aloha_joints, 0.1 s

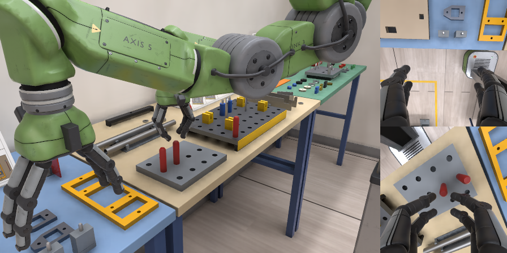R joints -45 18 26 60 132 132 116, 437 157 971, 0 0 -100, 50 87 0, 27, tips 18 -22 146, 18 22 146, -18 21 146, -18 -22 146. L joints 66 -14 77 48 58 -145 82, 255 586 1052, 0 0 -100, 0 -100 0, 126, tips 18 74 147, 18 -74 147, -18 -74 147, -18 74 147. Torso joints 848. Base. Camera -111 759 1322, 58 -72 -38, -78 -63 -1
[1.149, -0.241, 1.344, 0.845, 1.012, -2.535, 1.433, 1.00, 0.018, 0.074, 0.147, 0.018, -0.074, 0.147, -0.018, -0.074, 0.147, -0.018, 0.074, 0.147, -0.781, 0.320, 0.460, 1.049, 2.295, 2.309, 2.029, 0.22, 0.018, -0.022, 0.146, 0.018, 0.022, 0.146, -0.018, 0.021, 0.146, -0.018, -0.022, 0.146, 0.848, 0.000, 0.000, 0.000]

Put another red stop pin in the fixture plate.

[1.149, -0.243, 1.345, 0.845, 1.012, -2.536, 1.433, 1.00, 0.018, 0.074, 0.147, 0.018, -0.074, 0.147, -0.018, -0.074, 0.147, -0.018, 0.074, 0.147, -0.782, 0.323, 0.451, 1.049, 2.304, 2.297, 2.038, 0.22, 0.018, -0.023, 0.146, 0.018, 0.021, 0.146, -0.018, 0.021, 0.146, -0.018, -0.022, 0.146, 0.847, 0.000, 0.000, 0.000]
